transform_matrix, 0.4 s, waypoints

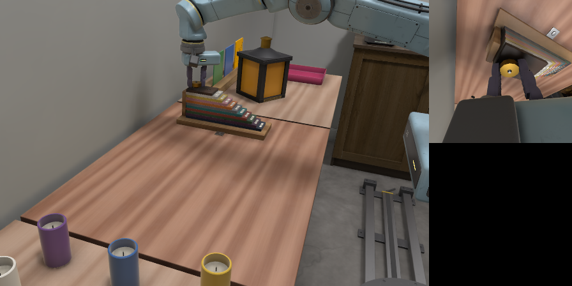R 771 -50 120, 0 1 -100, -79 -61 -1, 27. Base. Camera 357 951 459, 28 -85 -44, -94 -34 5
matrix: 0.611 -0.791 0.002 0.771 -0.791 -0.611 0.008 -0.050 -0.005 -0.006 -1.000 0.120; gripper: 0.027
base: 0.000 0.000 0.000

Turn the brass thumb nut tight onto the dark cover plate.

matrix: -0.204 -0.979 -0.004 0.773 -0.979 0.204 0.006 -0.060 -0.005 0.005 -1.000 0.118; gripper: 0.017
